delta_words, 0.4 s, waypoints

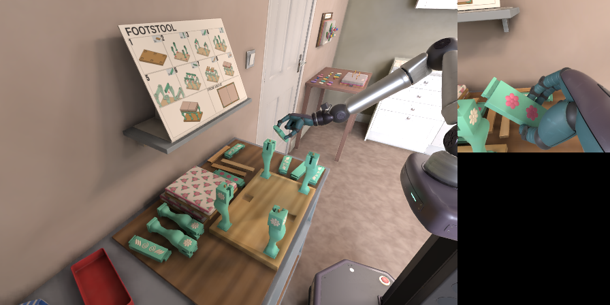R 237 466 864, -67 69 -28, -59 -26 77, 33, tips 15 21 124, 24 69 125, 6 70 125, -10 42 56, -22 42 51. Base. Camera 659, 1 55 84, 100 -1 0

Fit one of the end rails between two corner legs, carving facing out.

R right 7 up 25 near 28 tipaway 9 ccw 10 tipleft 15 close 15t501517496i499490497m499492497r500500500l500500500 B500500500
